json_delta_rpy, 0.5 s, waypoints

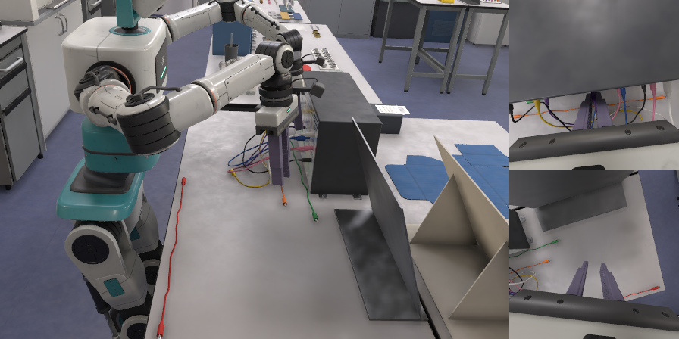R 440 -320 1072, 13 -6 -99, -42 -91 0, 30. L 537 133 996, 20 0 -98, 0 -100 0, 11. Base. Camera 323 -1235 1593, 6 87 -48, 100 -3 5

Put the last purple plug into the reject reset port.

{"right": {"position": {"x": 0.7, "y": 0.0, "z": -0.5}, "rotation": {"roll": 0.0, "pitch": 0.1, "yaw": 0.0}}, "left": {"position": {"x": 14.4, "y": 0.0, "z": 0.2}, "rotation": {"roll": 0.0, "pitch": -0.4, "yaw": 0.0}, "grip": 0.00}}
